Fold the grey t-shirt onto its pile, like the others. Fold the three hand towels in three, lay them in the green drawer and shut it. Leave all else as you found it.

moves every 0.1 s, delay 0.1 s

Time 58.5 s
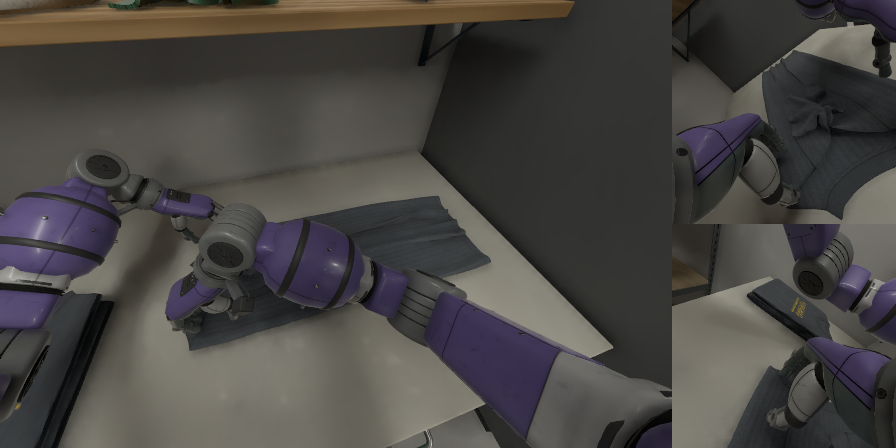C549 R442607281501600500404501472051t515514625i521580626m504580626r487580622e533582280 L424607332500600500405500469051t515486624i521420625m504420625r487419622e401572256 E494549

L500500500
R500500500
hold
hold
L499500500
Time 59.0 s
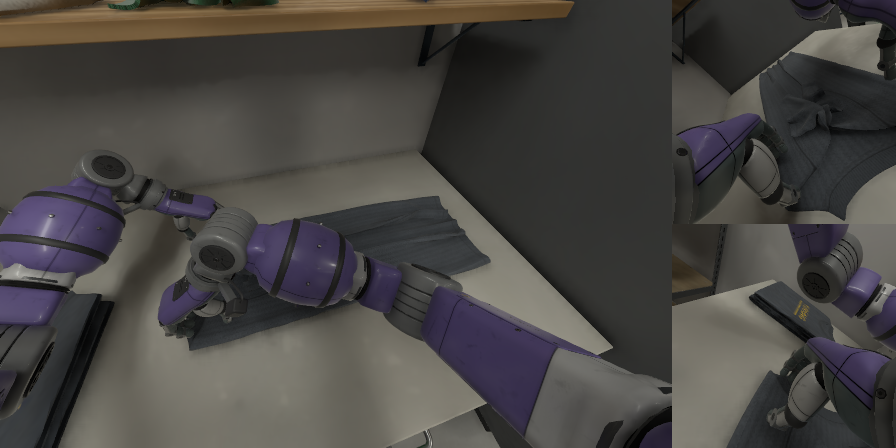C549 R440608281500600500405500470051t515514625i521580626m504580626r487580622e532581281 L424607332500600500405500470051t515486624i521420625m504420625r487419622e402572257 E494549

R499500500
hold
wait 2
E507504
E527516
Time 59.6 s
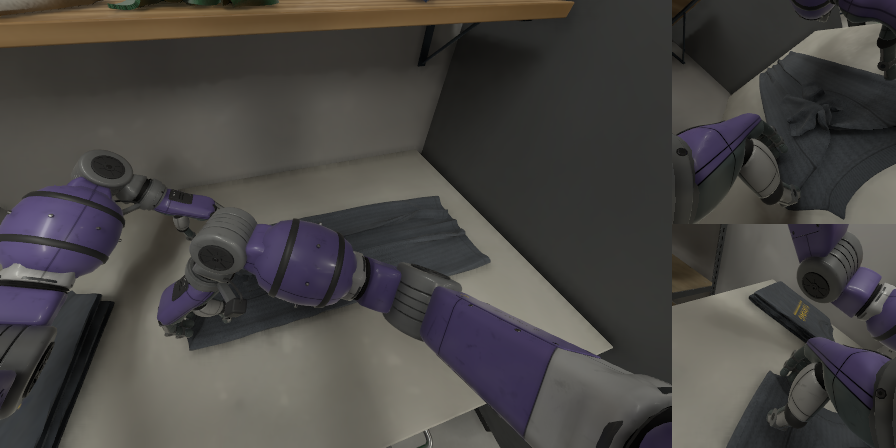C549 R440608281500600500405500470051t515514625i521580626m504580626r487580622e532581281 L424607332500600500405500470051t515486624i521420625m504420625r487419622e402572257 E494549

E550530
E560536
E548529
hold
